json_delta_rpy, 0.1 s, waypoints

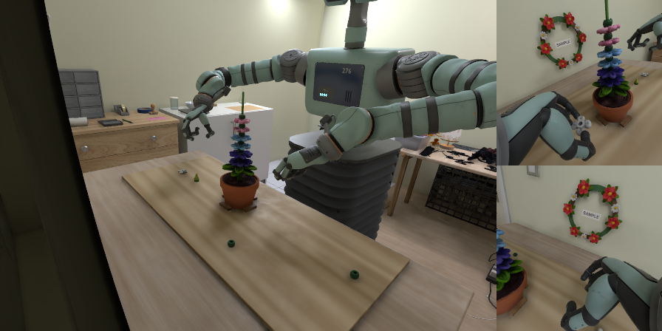R 534 -135 969, -2 50 -87, 100 5 0, 27, tips 13 12 91, 13 66 91, 5 37 62. L 454 149 937, -7 -50 -86, -99 14 0, 15, tips 14 -19 91, 14 -56 92, 5 -37 58. Camera 901 557 1207, -58 -72 -37, -79 61 5

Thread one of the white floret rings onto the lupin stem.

{"right": {"position": {"x": 4.1, "y": -23.3, "z": -19.7}, "rotation": {"roll": 0.0, "pitch": 0.1, "yaw": -1.1}, "grip": 0.34, "thumb": {"thumb_x": 0.0, "thumb_y": -0.8, "thumb_z": -0.1}, "index": {"index_x": 0.0, "index_y": 0.1, "index_z": -0.1}, "middle": {"middle_x": 0.0, "middle_y": 0.0, "middle_z": 0.1}}, "left": {"position": {"x": 8.9, "y": -8.0, "z": 27.6}, "rotation": {"roll": 0.1, "pitch": -0.3, "yaw": -0.7}, "grip": 0.01, "thumb": {"thumb_x": 0.0, "thumb_y": -4.5, "thumb_z": -1.8}, "index": {"index_x": 1.1, "index_y": 7.5, "index_z": -2.5}, "middle": {"middle_x": 0.0, "middle_y": 0.0, "middle_z": -1.2}}}
